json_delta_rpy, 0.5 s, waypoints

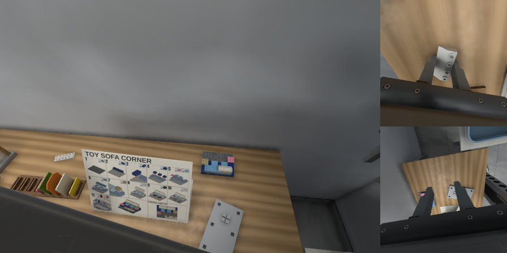R 419 -359 454, 0 0 -100, -97 -22 0, 42. L 87 474 14, 0 1 -100, 96 -29 -1, 31. Base. Head 15 52. Camera 123 19 858, 60 16 -79, 26 -97 0

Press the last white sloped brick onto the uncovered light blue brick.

{"right": {"position": {"x": 0.4, "y": -0.2, "z": -0.2}}, "left": {"position": {"x": 7.5, "y": 4.9, "z": 46.9}, "rotation": {"roll": 0.0, "pitch": 0.0, "yaw": -1.5}, "grip": 0.00}, "base": {"forward": -0.2, "left": 0.0, "turn_left": 0.0}}
